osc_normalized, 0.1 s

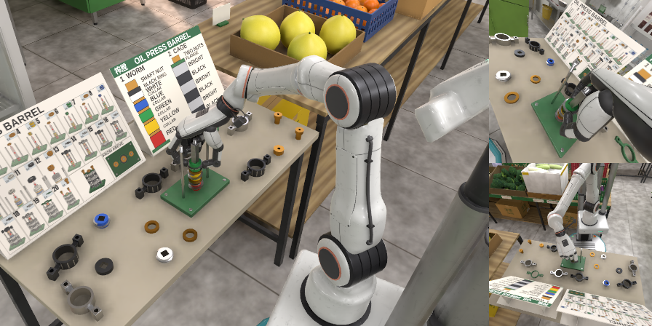R 538 -170 98, -5 16 -99, 94 35 0, 21, tips 24 38 155, 24 96 156, 9 64 89, -14 61 80, -31 59 72. Base. Camera 73 635 959, 27 -69 -67, -91 -41 6

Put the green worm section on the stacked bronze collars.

[0.000, 0.000, 0.000, 0.000, 0.000, 0.000, 0.84, -0.002, -0.073, 0.024, -0.013, 0.068, 0.033, 0.000, 0.000, 0.000, 0.000, 0.000, 0.000, 0.000, 0.000, 0.000, 0.000, 0.000, 0.000]
